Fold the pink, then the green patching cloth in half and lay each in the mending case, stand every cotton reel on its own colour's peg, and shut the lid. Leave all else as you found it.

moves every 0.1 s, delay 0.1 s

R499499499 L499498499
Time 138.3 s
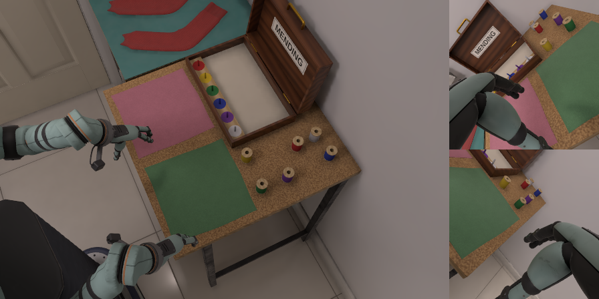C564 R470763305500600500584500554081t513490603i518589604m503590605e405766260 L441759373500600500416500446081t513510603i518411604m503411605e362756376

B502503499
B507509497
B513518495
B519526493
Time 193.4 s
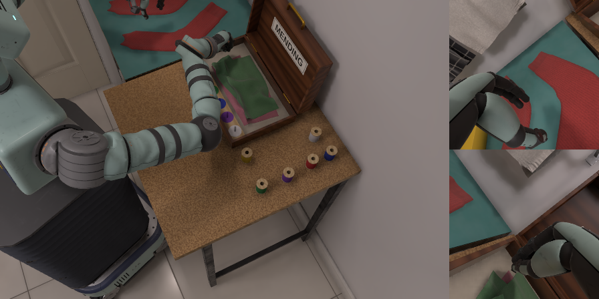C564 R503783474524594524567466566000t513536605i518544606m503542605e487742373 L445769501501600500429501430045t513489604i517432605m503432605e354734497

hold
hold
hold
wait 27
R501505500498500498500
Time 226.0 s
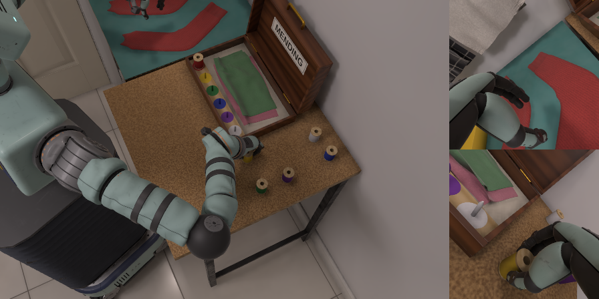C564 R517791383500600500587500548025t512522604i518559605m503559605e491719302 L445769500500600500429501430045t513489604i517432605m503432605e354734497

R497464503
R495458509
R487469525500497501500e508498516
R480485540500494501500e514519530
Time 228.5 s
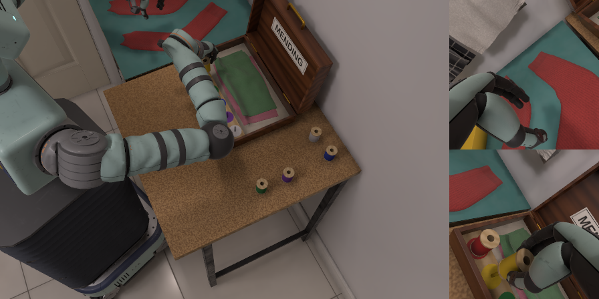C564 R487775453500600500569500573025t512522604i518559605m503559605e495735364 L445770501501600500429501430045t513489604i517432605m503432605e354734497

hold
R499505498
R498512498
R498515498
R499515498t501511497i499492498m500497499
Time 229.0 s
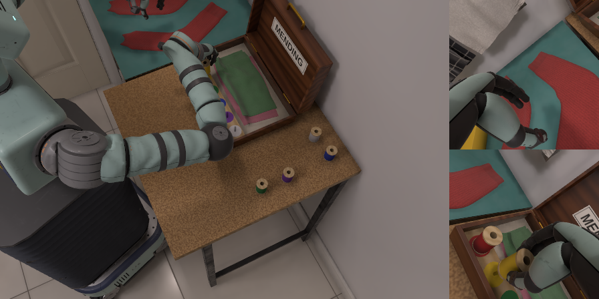C564 R486778452500600500569500572025t512522604i518559605m503559605e494736364 L445770501501600500429501430045t513489604i517432605m503432605e354734497

R500515499t500504500i500497500m500499500
R500513499t500499500i500501500m500501500
R499507499t500499500i500501500m500502500
Rt500499500i500502500m500502500
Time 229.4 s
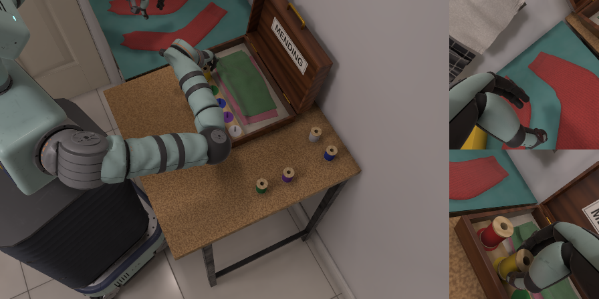C564 R486785452500600500569500573027t512521604i518560605m503560605e493740363 L445770501501600500429501430045t513489604i517432605m503432605e354734497

Rt500498500i500502500m500503500
R500497499t500493500i500506500m500506500
R500488499t501492500i500506500
R500479497i500504500m500504500
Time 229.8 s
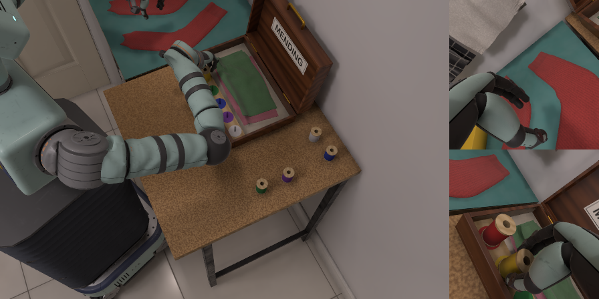C564 R486785452500600500569500573035t512517604i518564605m503564605e493739363 L445770501501600500429501430045t513489604i517432605m503432605e354734497

R505475487500502500500i500502500
R510476475500504500500t500498500e512484481
R516485463500505500500
R520496454500506500500m500501500
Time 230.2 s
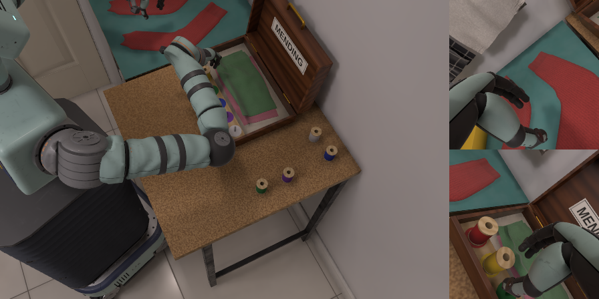C564 R489776447500600500571500570043t513512604i518567605m503567605e496735359 L445770501501600500429501430045t513489604i517432605m503432605e354734497

R521500451499506500500
R521501451499507500500
R521501451500507500500
R521501451500507500500
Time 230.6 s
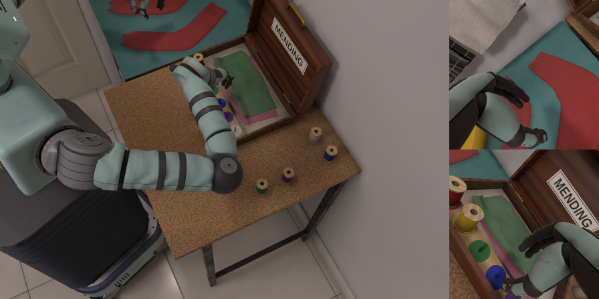C564 R499776424500600500578500562044t513511604i518567605m503568605e500730333 L445769500501600500429501430045t513489604i517432605m503432605e354734497

R521501451499507500500
R521501452499506500500
R520501452499506500500
R520501452499507500500
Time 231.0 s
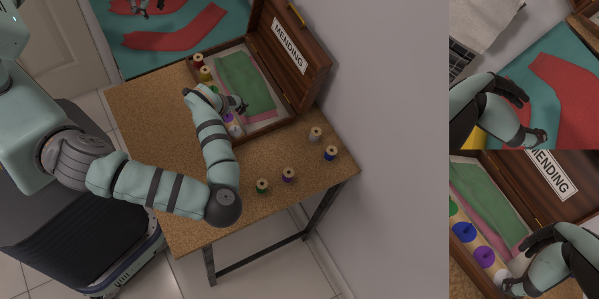C564 R508777402500600500584500555044t513511604i518567605m503568605e496720313 L445769500501600500429501430045t513489604i517432605m503432605e354734497

R520500452500507500500
R521500452500507500500
R521500452499507500500
R520501452499507500500
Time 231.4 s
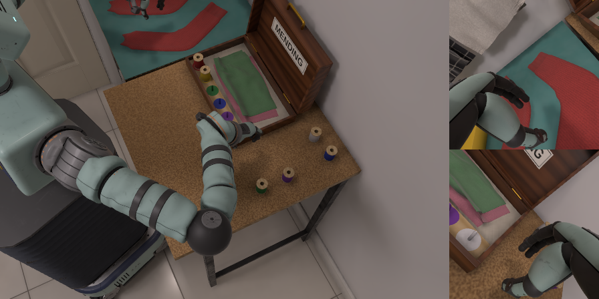C564 R516778383500600500588500547044t513511604i518567605m503568605e491710301 L445769500501600500429501430045t513489604i517432605m503432605e354734497

R519501455500506499500
R517500459500505499500
R513499468500504500500
R508499479499503500500
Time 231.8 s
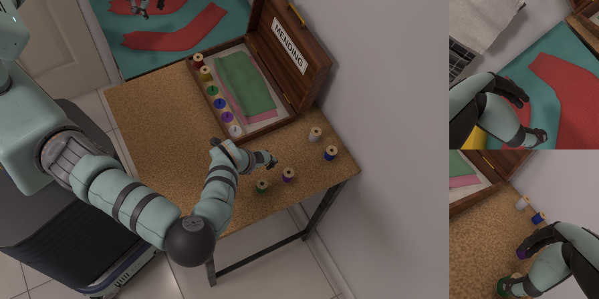C564 R525779362500600500593500538044t513511604i518567605m503568605e483692294 L445769500501600500429501430045t513489604i517432605m503432605e354734497

R504499490499502500500
hold
hold
R498498500
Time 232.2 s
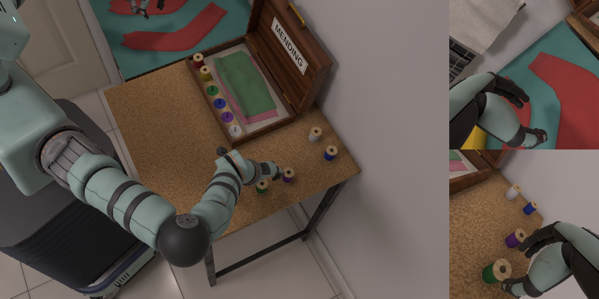C564 R527779358500600500593500536044t513511604i518567605m503568605e482691293 L445770500500600500429501430045t513489604i517432605m503432605e355734497

R498499500
R498506501
R498514501
R499519501
R499520501t500503500i500497500m500498500
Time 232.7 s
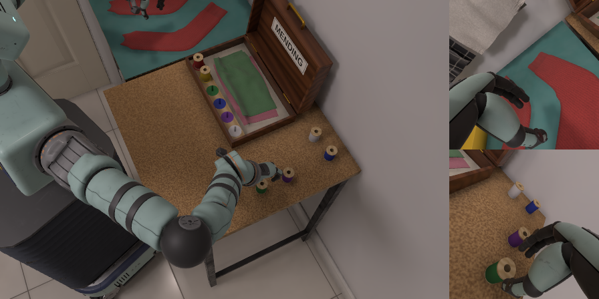C564 R527782358500600500593500536044t513511604i518567605m503568605e483694293 L445769500501600500429501430045t513489604i517432605m503432605e355734497

R499518500t500509500i500492500m500492500
R498514500t500512500i500488500m500489500
R498507500t500505500i500495500m500495500
Rt500504499i500497499
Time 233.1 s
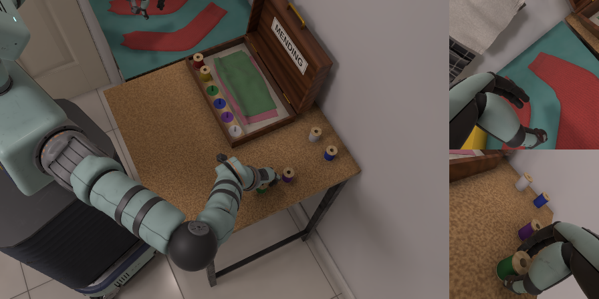C564 R527791359500600500593501536028t513519604i518559605m503560605e485703294 L445769500500600500429501430045t513489604i517432605m503432605e355734497

Rt501510498i499495499m500499500
Rt501516496i499491498m500496499
Ri499491498
Rt501514496i500489497m500494498
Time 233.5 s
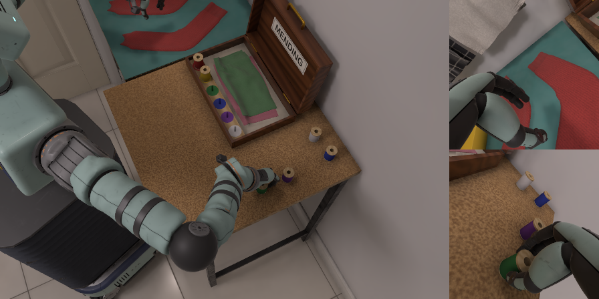C564 R527792359500600500593500536025t513522604i518559605m503560605e485703294 L445769500500600500429501430045t513489604i517432605m503432605e354734497

hold
R499497500i500489497
R499489500
R499479500
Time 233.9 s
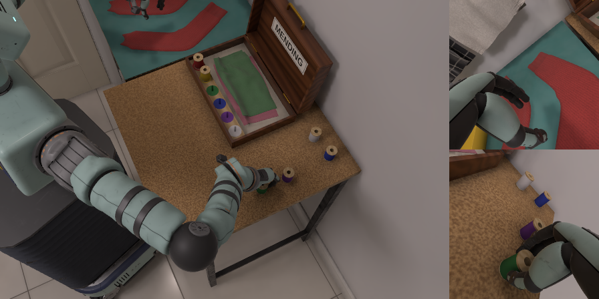C564 R527791359500600500593500536024t513522604i518558605m503559605e485703294 L445769500500600500429501430045t513489604i517432605m503432605e355734497

R498467500
R496460503
R490468518500498500500
R484481534500495500500
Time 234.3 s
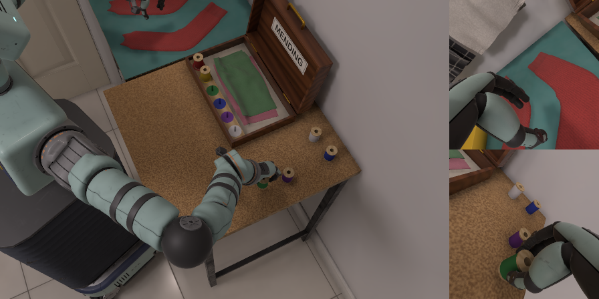C564 R526777360500600500593500536024t512522604i518558605m503559605e483692294 L445769500501600500429501430045t513489604i517432605m503432605e354734497

R481491542500494500500
R480497544501494500500e518534515
R479499545501493500500e519535521 Le501502500
R479499545500493500500
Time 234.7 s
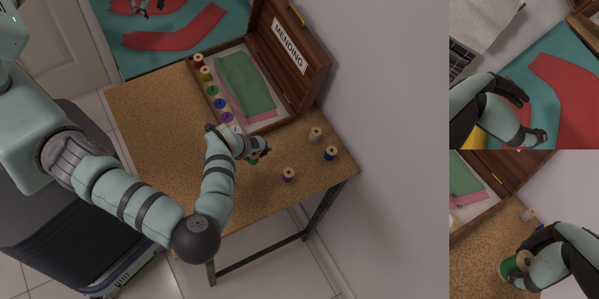C564 R518775379500600500590500544024t512522604i518558605m503559605e490706300 L445770500500600500429500430045t513489604i517432605m503432605e355734497

R478498545500493500500
R478499545501494500500
R479499545501494500500
R479499545500494500500
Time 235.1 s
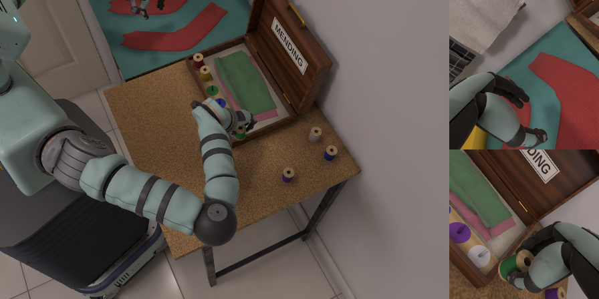C564 R511775396500600500585500552024t512522604i518558605m503559605e496717310 L445769500500600500429501430045t513489604i517432605m503432605e355734497

R479499545500493500500
R479499544501493499500
R479499544501494499500
R479498544501494500500
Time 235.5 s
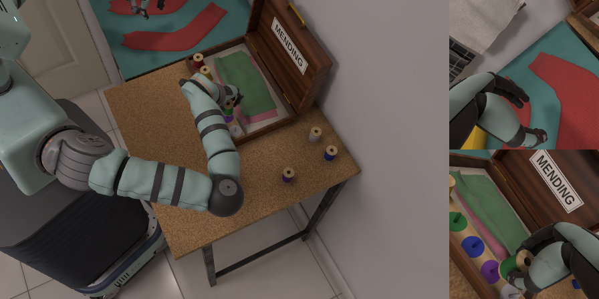C564 R502775417500600500580500560024t512522604i518558605m503559605e499728329 L445770501500600500429501429045t513489604i517432605m503432605e355734497

R480498541501494500500
R482498537501495500500
R486499528500496500500
R491499518500497500500
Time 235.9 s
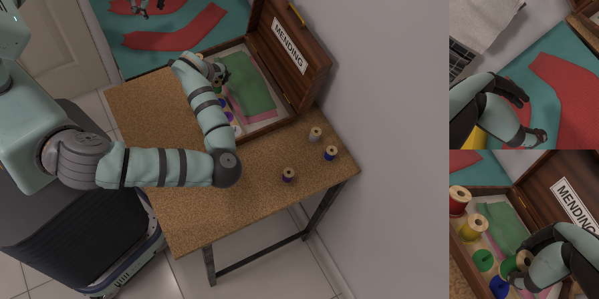C564 R493775437500600500574500567024t512522604i518558605m503559605e498734350 L445770501500600500429501429045t513489604i517432605m503432605e354734497

R495498508
R498498501
R500498498501500500500
hold
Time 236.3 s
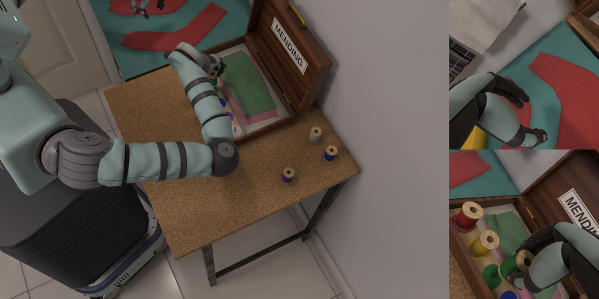C564 R492775440500600500573500569024t512522604i518558605m503559605e498735352 L445769501501600500429501430045t513489604i517432605m503432605e354734497

R499500499
R499506499
R499511499
R499514499e497505500
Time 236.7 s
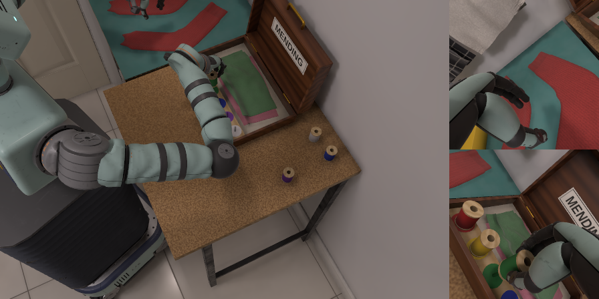C564 R492776440500600500573500569024t512522604i518558605m503559605e498736352 L445770501501600500429501430045t513489604i517432605m503432605e354734497

R499514499t502511497i499492498m501496499
R499514499t500504500i500497500m500499500
R499514499t500499500i500501500m500501500
R499508499t500499500i500501500
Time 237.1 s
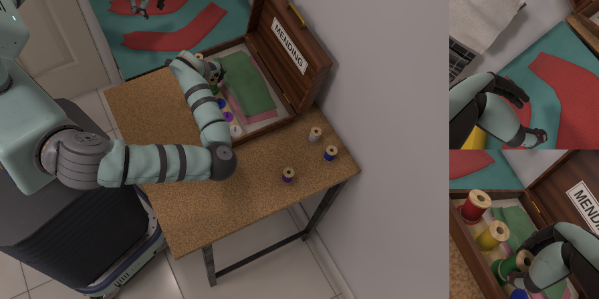C564 R492783440500600500573500569025t513521604i518558605m503559605e496738352 L445770500501600500429501430045t513489604i517432605m503432605e354734496

Rt500499500i500502500m500502500
Rt500498500i500502500m500503500
R500496499t500494500i500506500m500506500
R500488499t500492500i500507500m500506500
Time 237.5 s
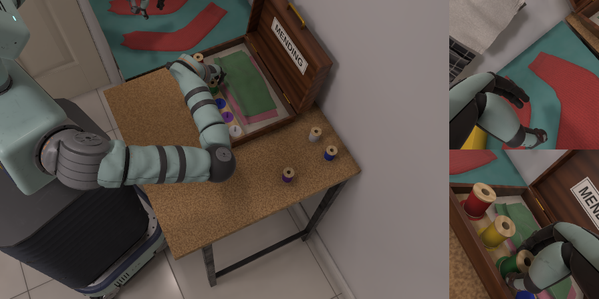C564 R492786440500600500573500569029t512519604i518560605m503561605e496740351 L445770501501600500429501430045t513489604i517432605m503432605e354734496

R501479498
R510475492500501500500
R523477484500502500500i499501500
R534486478500504500500
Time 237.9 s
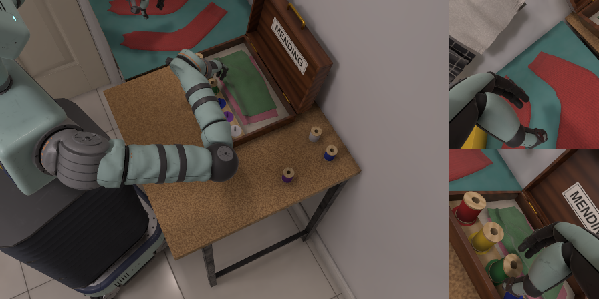C564 R494779439500600500573500568042t512512604i518567605m503567605e498736350 L445770501501600500429501430045t513489604i517432605m503432605e354734496

R541496473500505500500
R544500471500505500500
R544500471500505500500
R544501470500505499500
